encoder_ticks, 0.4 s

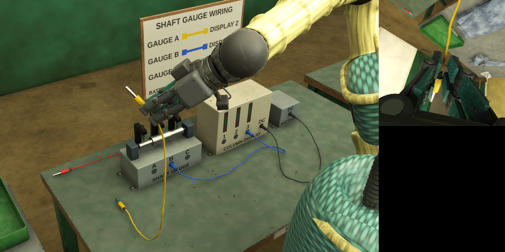R joints 155 19 84 116 -75 -66 80, 472 194 1398, 69 30 -66, -39 92 0, 12. Torso joints 586. Base. Camera -47 740 1869, 51 -65 -56, -78 -63 2
3815,2260,3009,3362,1200,1299,2953,12,586,0,0,2048

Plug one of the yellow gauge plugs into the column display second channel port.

3800,2338,2971,3449,1224,1274,2970,0,586,0,0,2048
